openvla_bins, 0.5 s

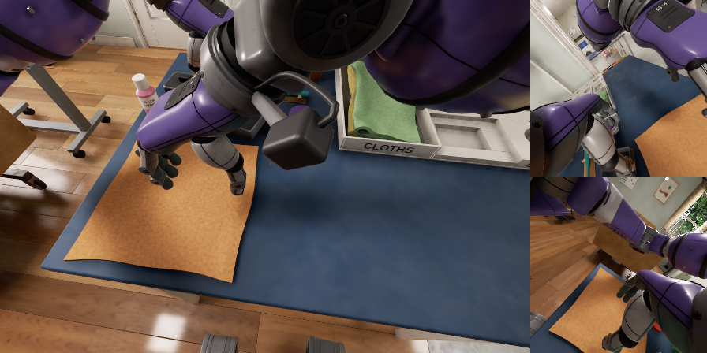R -76 6 277, 0 55 83, -99 -13 9, 70, tips 15 4 124, 21 89 125, 4 89 125, -12 90 122. L -52 -126 364, 0 56 83, -99 -13 9, 69, tips 15 -4 124, 21 -89 125, 4 -89 125, -13 -90 121. Base. Head 8 56. Camera 354, 0 -56 -83

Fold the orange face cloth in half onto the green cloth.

128 128 128 128 128 128 186 128 128 128 128 128 128 128 128 128 128 128 128 128 128 128 128 128 128 185 128 128 128 128 128 128 128 128 128 128 128 128 107 175 128 128 128
